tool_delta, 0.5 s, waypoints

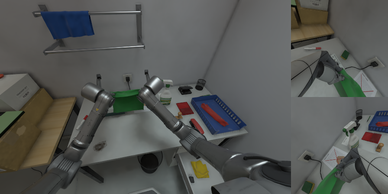R -32 482 570, -72 59 37, 68 50 54, 0, tips 18 45 134, 25 55 136, 6 51 135, -11 52 131. L -225 482 535, 54 59 60, 83 -49 -27, 0, tips 17 -44 135, 28 -55 136, 7 -56 136, -11 -51 131. Base. Head -11 43. Camera 1475, 0 68 73, 100 0 0

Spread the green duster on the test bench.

R500501501t503530486i494481492m500491495r500500500 L500499501t504467484i493519492m499511494r500499500 B500500500
